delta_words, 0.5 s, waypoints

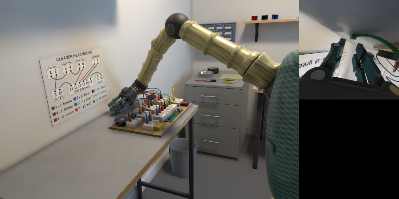R -225 453 1292, -65 34 -68, 73 0 -69, 29. Camera 499, -2 31 95, 100 6 0

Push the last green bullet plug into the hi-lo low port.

R down 17 near 2 tipaway 3 cw 7 tipright 3 close 6
